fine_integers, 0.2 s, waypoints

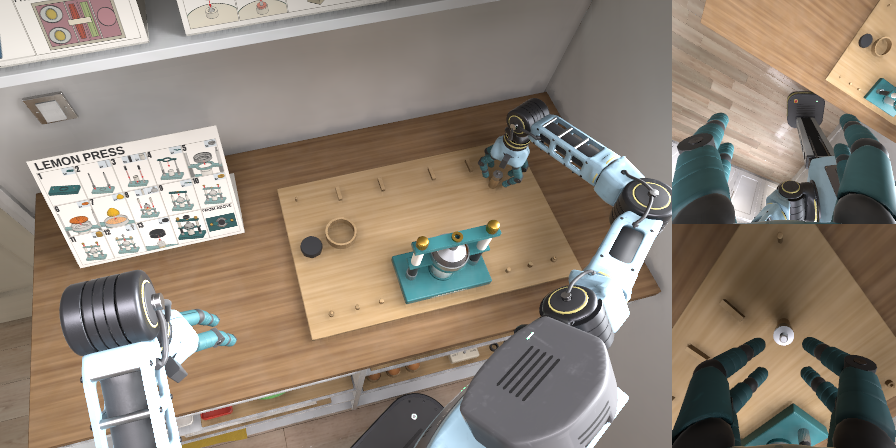R 397 -585 959, 0 -1 -100, -96 -27 0, 37, tips 18 -27 131, 19 27 131, -19 27 131, -19 -26 131. L 412 260 1386, 0 0 -100, 0 -100 0, 112, tips 19 66 131, 19 -66 131, -19 -66 131, -19 66 131. Base. Camera 173 210 2047, 33 -32 -89, -69 -72 0
39693,-58523,95889,24979,-18994,58,3742,1839,-2674,13098,1857,2688,13104,-1857,2670,13107,-1857,-2629,13063,41174,26009,138612,-31410,-11,14,11170,1857,6608,13105,1857,-6611,13103,-1857,-6610,13103,-1857,6611,13103,0,0,0

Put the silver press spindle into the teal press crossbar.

39725,-58542,93388,25038,-19033,41,3796,1870,-2662,13122,1857,2636,13103,-1857,2657,13082,-1857,-2662,13068,41185,25993,138613,-31420,-11,14,11170,1857,6608,13105,1857,-6611,13103,-1857,-6610,13103,-1857,6611,13103,0,1,0
